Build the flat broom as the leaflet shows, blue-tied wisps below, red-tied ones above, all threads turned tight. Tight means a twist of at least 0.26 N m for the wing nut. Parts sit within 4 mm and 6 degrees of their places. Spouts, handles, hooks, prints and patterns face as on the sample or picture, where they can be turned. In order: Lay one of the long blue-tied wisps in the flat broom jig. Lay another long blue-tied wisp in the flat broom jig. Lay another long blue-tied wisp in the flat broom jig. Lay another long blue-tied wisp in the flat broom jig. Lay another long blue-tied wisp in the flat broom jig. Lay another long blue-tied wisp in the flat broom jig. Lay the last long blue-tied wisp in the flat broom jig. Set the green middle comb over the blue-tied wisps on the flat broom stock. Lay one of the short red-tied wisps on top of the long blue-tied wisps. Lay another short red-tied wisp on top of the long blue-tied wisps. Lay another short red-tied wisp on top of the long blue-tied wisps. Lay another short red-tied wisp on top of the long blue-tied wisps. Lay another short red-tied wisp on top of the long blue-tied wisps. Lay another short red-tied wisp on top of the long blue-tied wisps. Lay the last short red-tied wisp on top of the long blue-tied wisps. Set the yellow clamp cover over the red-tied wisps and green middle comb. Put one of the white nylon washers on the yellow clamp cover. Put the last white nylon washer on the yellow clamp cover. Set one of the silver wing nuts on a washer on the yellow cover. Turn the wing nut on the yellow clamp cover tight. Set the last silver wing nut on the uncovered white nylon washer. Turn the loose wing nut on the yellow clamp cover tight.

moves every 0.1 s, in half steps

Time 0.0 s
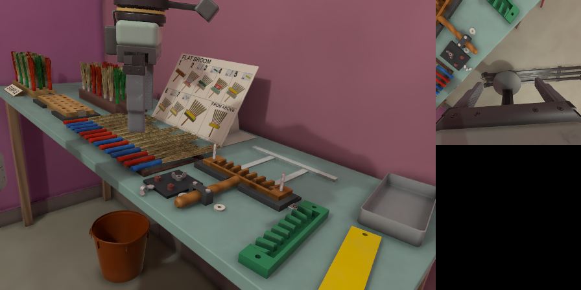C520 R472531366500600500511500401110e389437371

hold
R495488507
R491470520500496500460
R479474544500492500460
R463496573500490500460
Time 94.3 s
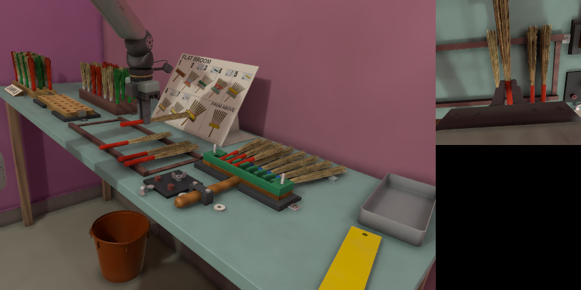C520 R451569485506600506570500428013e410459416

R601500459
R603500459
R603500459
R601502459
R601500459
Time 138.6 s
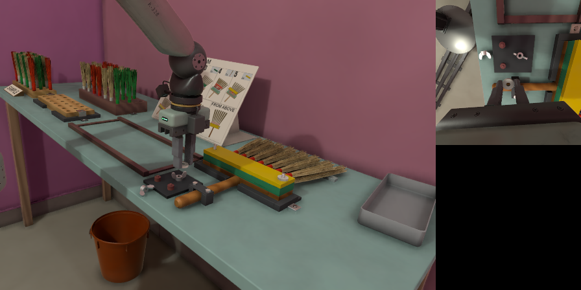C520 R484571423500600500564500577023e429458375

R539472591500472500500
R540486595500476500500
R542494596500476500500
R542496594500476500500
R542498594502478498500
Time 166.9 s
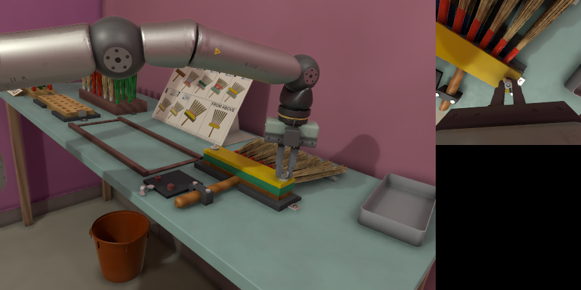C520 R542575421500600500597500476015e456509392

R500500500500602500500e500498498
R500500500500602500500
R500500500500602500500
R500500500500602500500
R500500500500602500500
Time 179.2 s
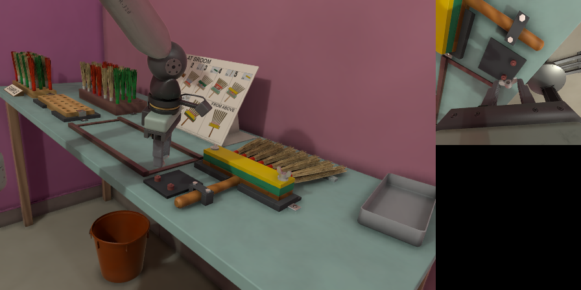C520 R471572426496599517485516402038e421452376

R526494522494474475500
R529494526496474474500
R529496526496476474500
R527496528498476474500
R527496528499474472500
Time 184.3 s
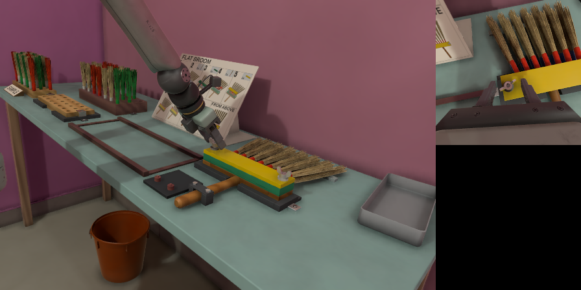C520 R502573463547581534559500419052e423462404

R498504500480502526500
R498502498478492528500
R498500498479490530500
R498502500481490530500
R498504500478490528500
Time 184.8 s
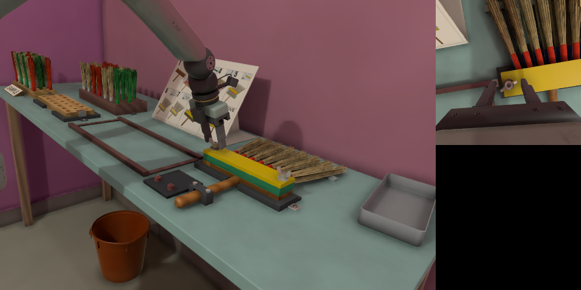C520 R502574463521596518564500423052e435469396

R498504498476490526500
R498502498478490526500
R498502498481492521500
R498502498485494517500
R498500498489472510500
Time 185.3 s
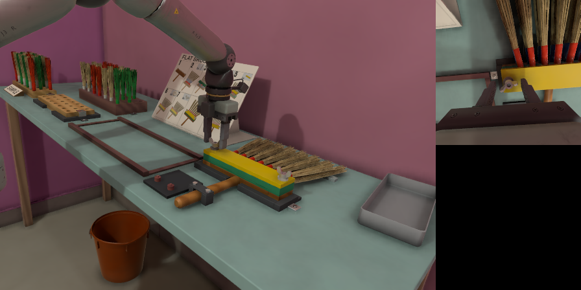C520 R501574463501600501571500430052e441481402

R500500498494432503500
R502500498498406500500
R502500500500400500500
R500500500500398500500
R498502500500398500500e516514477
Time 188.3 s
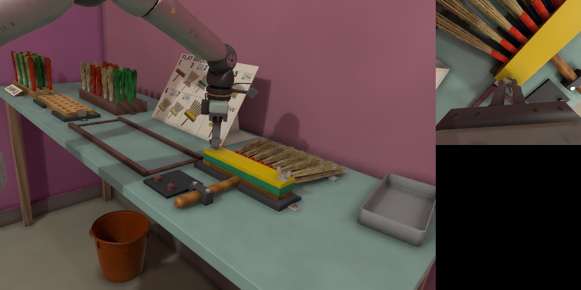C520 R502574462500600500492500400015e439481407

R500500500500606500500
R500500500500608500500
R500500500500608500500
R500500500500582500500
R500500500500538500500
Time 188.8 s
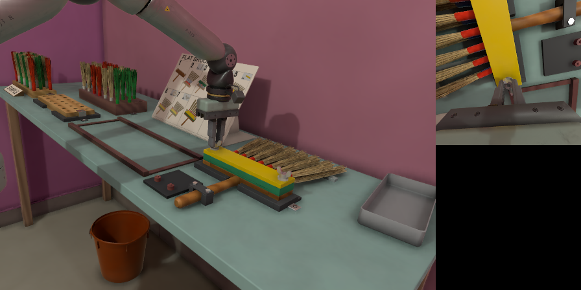C520 R502574462500600500418500443015e435480413

hold
hold
R500500500500500500532
hold
hold
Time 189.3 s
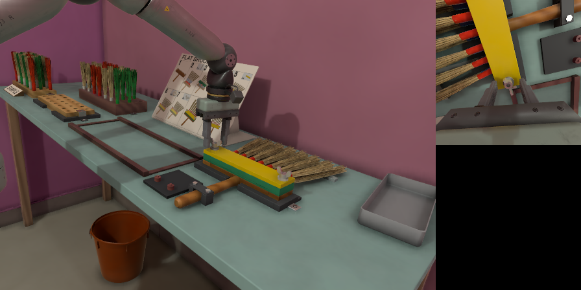C520 R502574463500600500417500444047e434480413

hold
R500500500500492500500
R500500500500456500500
R500500500500418500500
R500500500500402500500
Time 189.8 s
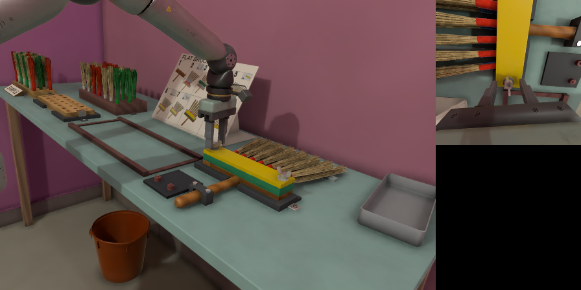C520 R502574463500600500448500414047e436480411

R500500500500400500500
R500502500500398500500
R500502500500398500500e520508474
R500500500500400500500
R500500500500400500500
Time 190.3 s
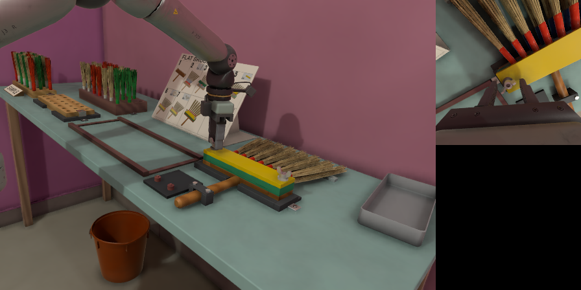C520 R502574463500600500542500409047e440481405

R498500500500398500500
R500500500500398500500
R500500500498400500500
R500500500498400500500
R500500500500398500500
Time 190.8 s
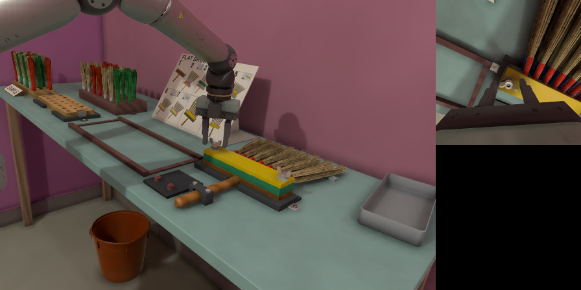C520 R502574463500600500599500485047e444484400

R500500500500398500500
R500500500500400500500e516516477
R500500500500406500500
R500500498500442500500
R500500502500480500500
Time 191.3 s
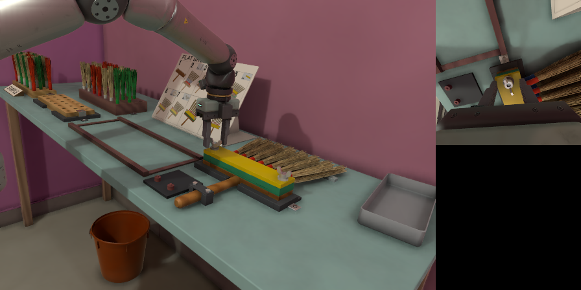C520 R501574462500600500583500556047e447487395

R500500502
R500500500500502500460
R500500500500502500460
R500500500500500500460
R500500500500500500484
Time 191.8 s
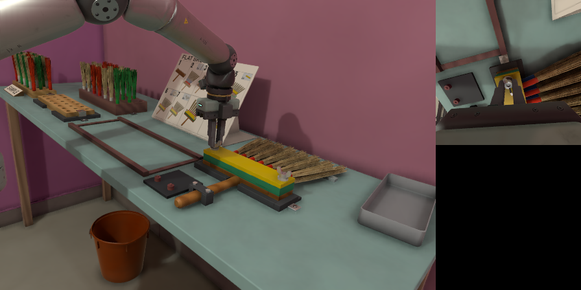C520 R502574462500600500583500556015e447487396

R500500500500508500500
R500500500500544500500
R500500500500582500500
R500500500500598500500
R500500500500600500500
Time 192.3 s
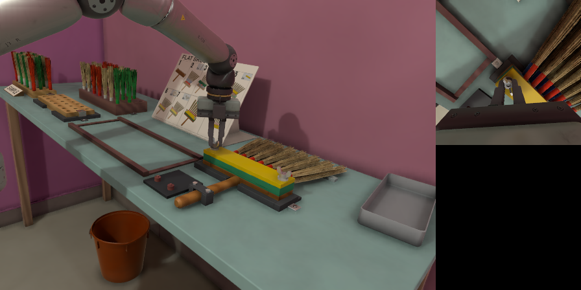C520 R502574462500600500600500497015e445485398

R500500500500602500500
R500500500500602500500
R500500500500602500500
R500500500500600500500e490492514
R500500500500600500500
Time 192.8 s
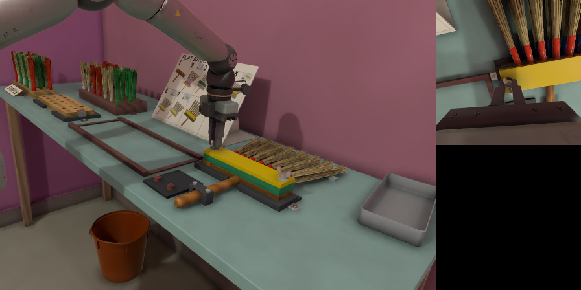C520 R502574462500600500554500416015e442482403

R500500500500602500500
R500500500500602500500
R500500500500602500500
R500500500500602500500
R500500500500602500500
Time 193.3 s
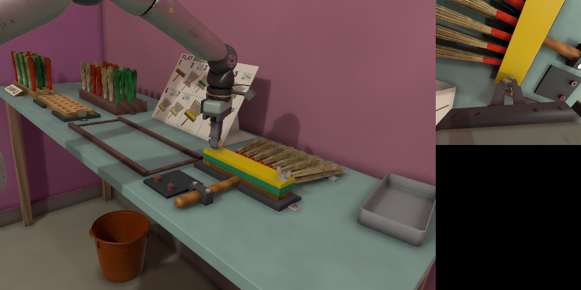C520 R502574462500600500459500409015e437480409

R500500500500600500500
R500500500500594500500
R500500500500558500500
hold
R500500500500502500500
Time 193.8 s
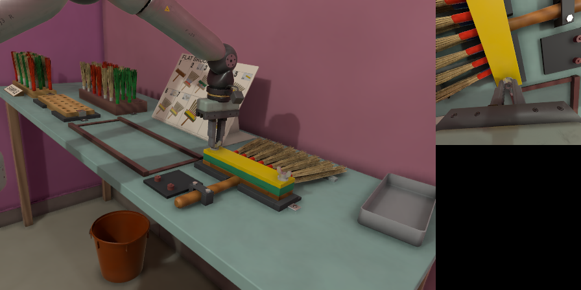C520 R502574462500600500418500443015e435480413

hold
R500500500500500500532
hold
hold
hold
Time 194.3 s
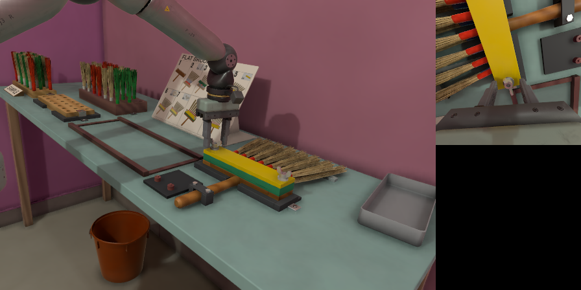C520 R502574463500600500417500444047e435480413

R500500500500494500500
R500500500500456500500e510502486
R500500500500418500500
R500500500500402500500
R500500500500398500500
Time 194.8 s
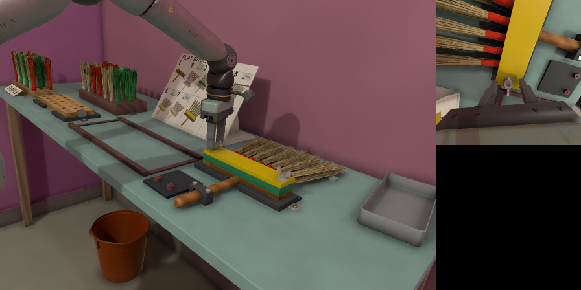C520 R502574463500600500466500406047e437480410

R500502498500398500500
R500500500500400500500
R500500502500400500500
R500500500500398500500
R500500500500398500500e516510475
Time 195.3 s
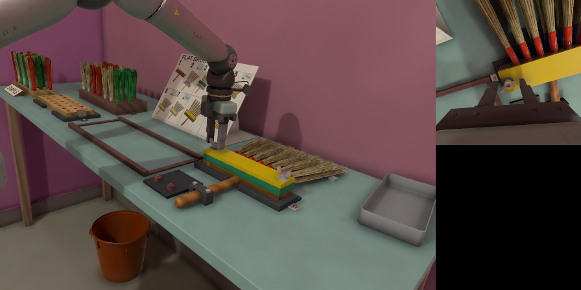C520 R502574462500600500559500420047e441482405

R500500500500400500500
R500500500500398500500
R500500500500398500500
R500500500500400500500
R500502500500400500500
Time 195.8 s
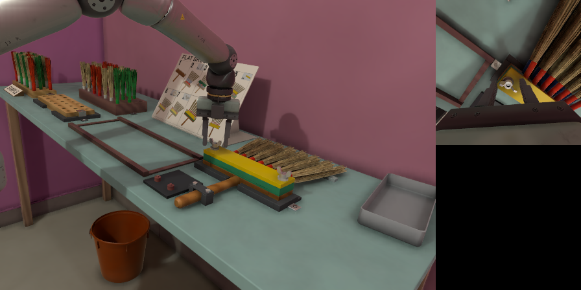C520 R502574463500600500600500504047e445485399

R500500500500398500500
R500500500500406500500e513514480
R500500500500442500500
hold
hold
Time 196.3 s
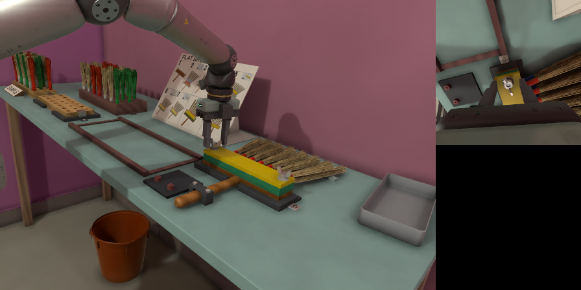C520 R502574463500600500582500557047e448488395

R500500500500500500460
R500500500500500500460
R500500500500500500460
hold
R500500500500508500500
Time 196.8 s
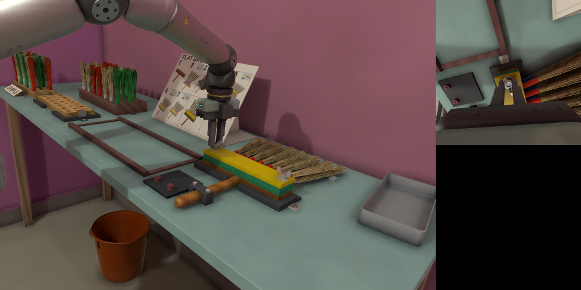C520 R502574462500600500583500556015e448488396

R500500500500544500500
R500500500500582500500
R500500500500598500500
R500500500500602500500
R500500500500602500500
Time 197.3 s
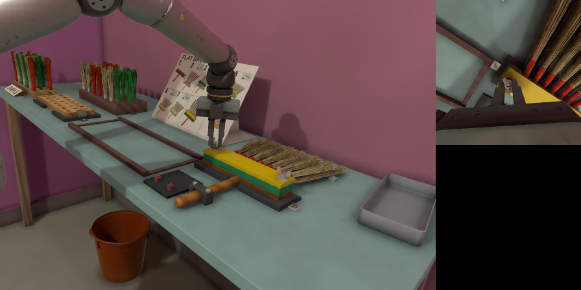C520 R502574462500600500598500478015e445485399

R500500500500602500500
R500500500500602500500e488492514
R500500500500600500500
R500500500500602500500
R500500500500602500500
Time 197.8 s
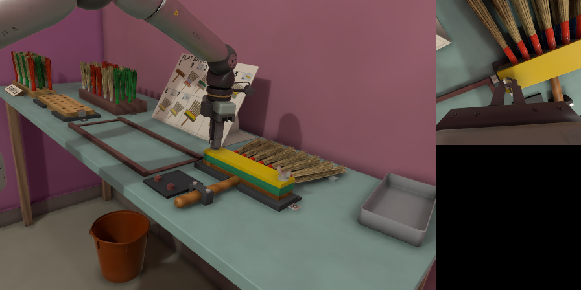C520 R502574462500600500536500407015e441482404

R500500500500602500500
R500500500500602500500
R500500500500600500500
R500500500500602500500
R500500500500602500500e489496518
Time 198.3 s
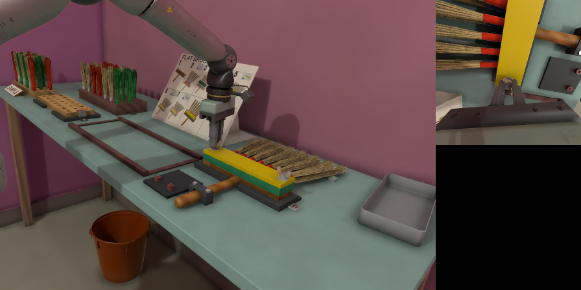C520 R502574462500600500442500418015e436480411

R500500500500594500500
R500500500500558500500
hold
hold
hold
R500500500500500500532
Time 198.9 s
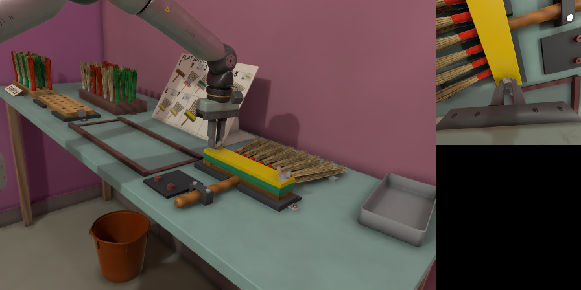C520 R502574462500600500417500444015e435480413

hold
hold
hold
R500500500500476500500
R500500500500434500500
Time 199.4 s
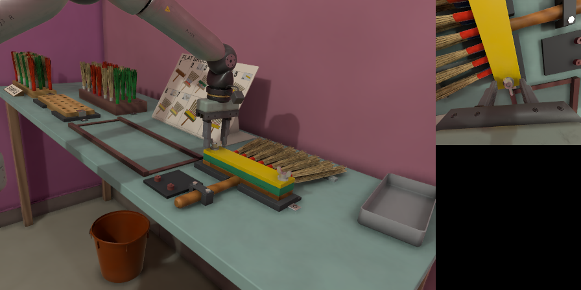C520 R502574463500600500422500438047e435480412

R500500500500408500500
R500500498500400500500
R500500500500398500500
R500500500500398500500
R500500500498400500500
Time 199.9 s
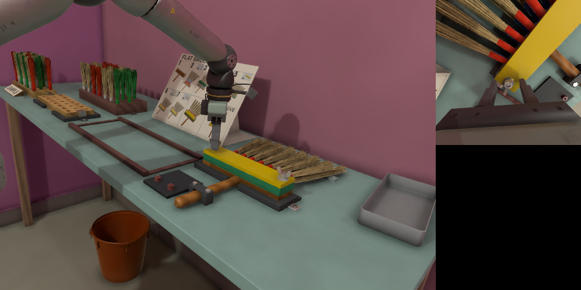C520 R502574462500600500505500400047e439481407

R500500500498400500500e518512477
R500500500500398500500
R500500498500398500500
R498502500500398500500
R500502502500400500500
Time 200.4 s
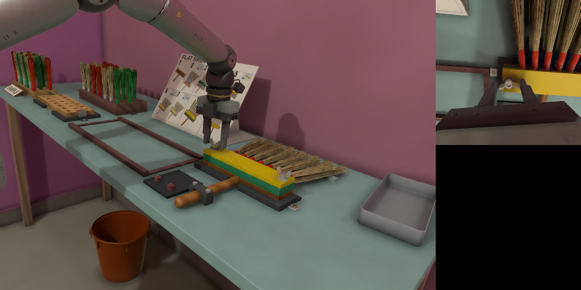C520 R501575462500600500586500449047e443483401

R502500500500400500500
R500500500500398500500
R500500500500398500500
R500500500500398500500
R500500500500424500500
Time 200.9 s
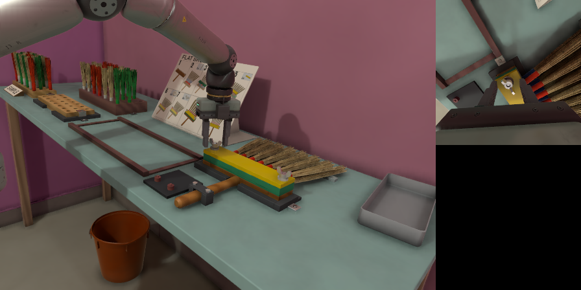C520 R502574462500600500590500543047e447487396

R500500500500466500500
R500500500500492500500
hold
R500500500500500500460
R500500500500500500460
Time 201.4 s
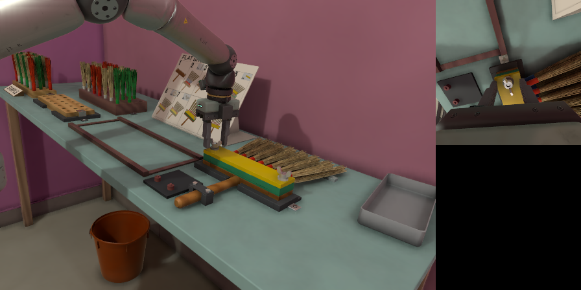C520 R502575462500600500582500557044e447487396

R500500500500500500460
R500500500500500500485
hold
hold
R500500500500524500500e502502500
R500500500500566500500
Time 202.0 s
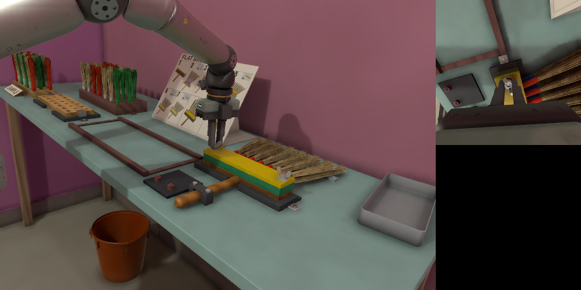C520 R502575462500600500586500550015e447487396

R500500500500592500500
R500500500500600500500
R500500500500602500500
R500500500500602500500
R500500500500600500500
